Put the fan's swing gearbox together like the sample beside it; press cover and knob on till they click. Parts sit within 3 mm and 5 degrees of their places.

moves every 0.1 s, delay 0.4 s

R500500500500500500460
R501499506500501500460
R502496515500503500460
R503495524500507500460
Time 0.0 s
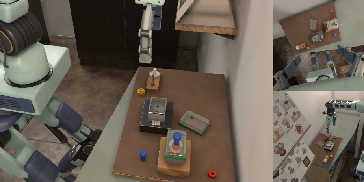C541 R506600402500600500479500402138e424521431

R504497530500513500460
R504500533500517500460
R504501533500519500460
R504502531501519500460
R504505530501519500474
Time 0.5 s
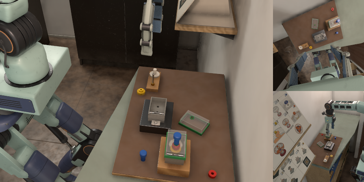C541 R507598409500600500471500404090e423521432

R504508530501519500500
R503510530500519500500
R503513528500519500500
R503516526501519500500
R503519524501519500500
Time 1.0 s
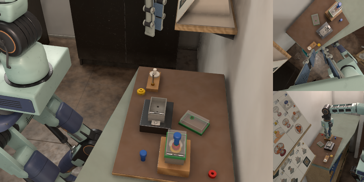C541 R509600426499600500440499420028e423521434

R503522522500519500500
R503523520500519499500
R502525517501519499500
R502527515501520500500
R502529512500520500500
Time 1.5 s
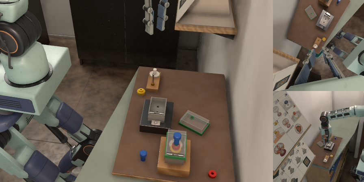C541 R511608441499600500415499447028e425521435

R501529510500519500500
R501529508500518500500
R501530507500518499500
R501532506501519499500
R501532504501516500500
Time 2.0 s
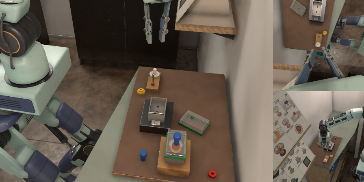C541 R512623449499600500402499481028e431522435

R501534502500511500500
R500529502500506500500
R499521501
R500511500500500499500
hold
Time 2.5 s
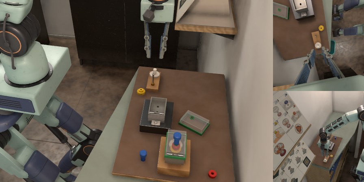C541 R512640452499600500401499513028e439524435

hold
hold
hold
R501506499
R502512498
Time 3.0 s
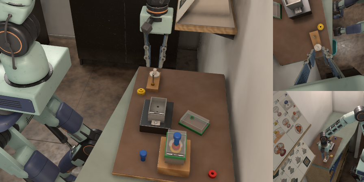C541 R512648452500600500401500516028e444526435

R502513499
R501510500
R499506500
hold
hold
hold
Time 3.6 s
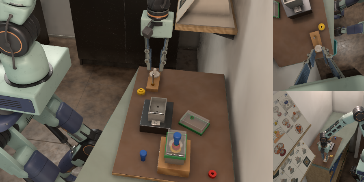C541 R513652452500600500401500516028e447527435

R500500500500500500479
hold
hold
hold
hold
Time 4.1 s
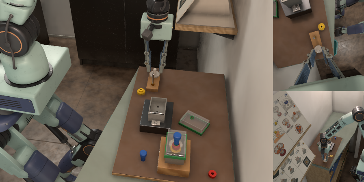C541 R513653452500600500401500516028e447528435

hold
R500498500500500500496
R500491500
R500483499
R500472496
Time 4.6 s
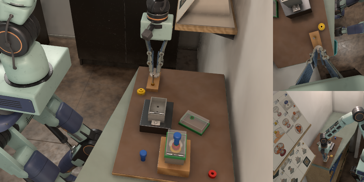C541 R513653452500600500401500516011e447528435

R500463489
R500462475
R500468461
R501479451
R500490446
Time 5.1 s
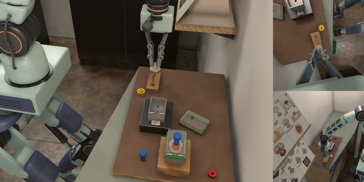C541 R513644451500600500401500516011e443526435

R500497444
R501499445
R500501450
R500504457
R500513472
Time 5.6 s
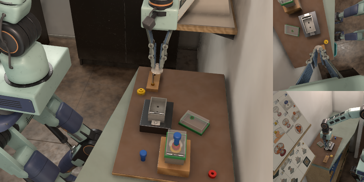C541 R513632427500600501401500516011e434523432

R500521485
R500521494e508503492
R500516499
R500508500
hold
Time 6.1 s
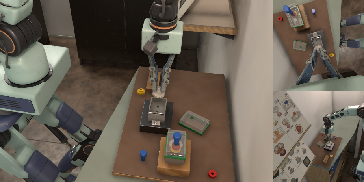C541 R513635405500600501401500516011e438525426

hold
hold
R500503501
R500507502
R500509501
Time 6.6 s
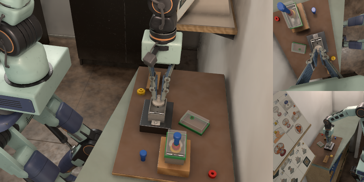C541 R513641404500600500401500516011e440526424

R500509500
R500508500
R500506500
R500503500
hold
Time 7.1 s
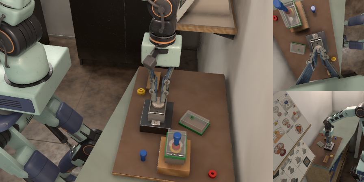C541 R513644405500600500401500516011e441526423

hold
R500501500500500500513
hold
hold
hold
hold
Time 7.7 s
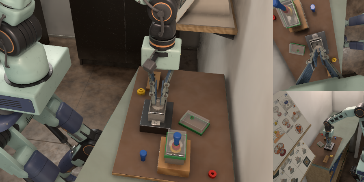C541 R513646405500600500401500516011e443526423

hold
R500496500
R500489500
R500484506
R499484516
R498489528
R497495539
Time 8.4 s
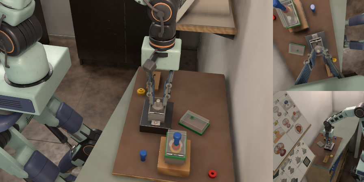C541 R512645405500600500401500516024e442526423

R497500545
R497502546
R497504541
R497505533
R499506524
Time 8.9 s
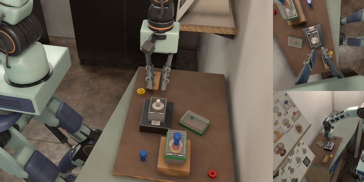C541 R512639416500600500401500516024e437524428

R499507514
R499506507
hold
hold
hold
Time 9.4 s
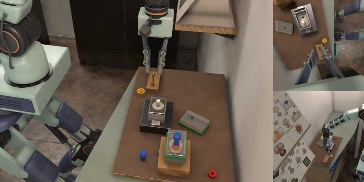C541 R511641436500600499401500516024e437524432

R501509499
R501518499
R500520500
R500514500
R500508500
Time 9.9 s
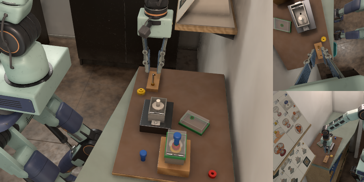C541 R510643438500600500401500516024e438524432

hold
hold
hold
R500500500500501500476
hold
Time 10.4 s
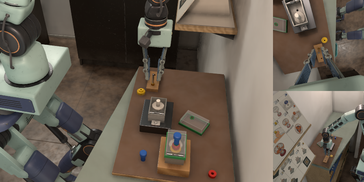C541 R511650437500600500401500516024e443526432

hold
hold
hold
hold
R500496499
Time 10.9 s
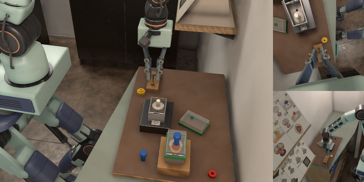C541 R511650437500600500401500517009e443526432

R500488500
R500478499
R500469496
R500465487
R500464475
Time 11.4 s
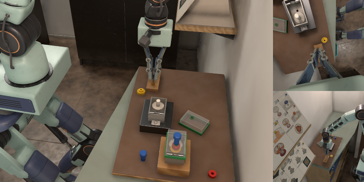C541 R511649437500600500401500517004e442525432

R501471463
R502482454
R502492451
R502497450
R501501455
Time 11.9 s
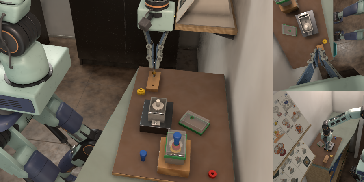C541 R511632430500600500401500517004e433523432

R501504462
R501510473
R500518485
R500521494499499500500
R500517498
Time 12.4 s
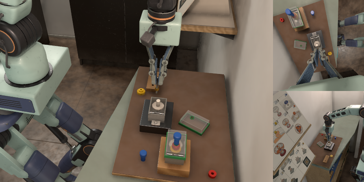C541 R511629405500600501401500517004e434523427

R500510500
R500505501
hold
hold
R500499500
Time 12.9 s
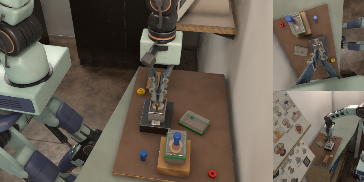C541 R511637398499600500401499516004e439525424

hold
R500500500
R501505500
R501509499
R500511499
R500511500e502502494
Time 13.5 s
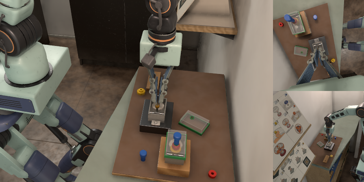C541 R512638399500600500401500516004e439525424

R500507500e501502495
hold
hold
R500500500500500500517
hold
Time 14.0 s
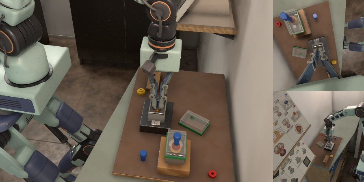C541 R512643399500600500401500516004e441526422

hold
hold
R500498500
R500490500
R500481501
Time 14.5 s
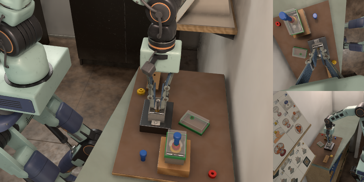C541 R512643399500600500401500516020e441526422

R498474504500502500500
R497473510500505500500
R493482521500510500500
R489493532500515500500
R486500539500517500500
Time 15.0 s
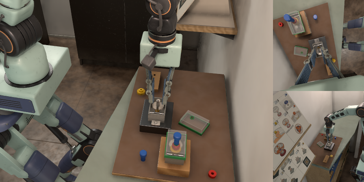C541 R512637399500600500401500516023e439526423

R486502542500518500500
R487508541501519501500
R487516538501520501500
R489526530501519500500
R492534523500518500500
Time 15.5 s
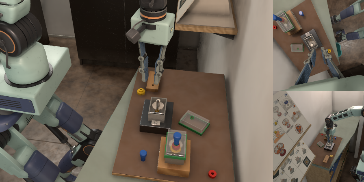C541 R506631414501600499408501539023e430522430

R496537515501514500500
R498534508501510500500
R498525503
R499517502
R500508500
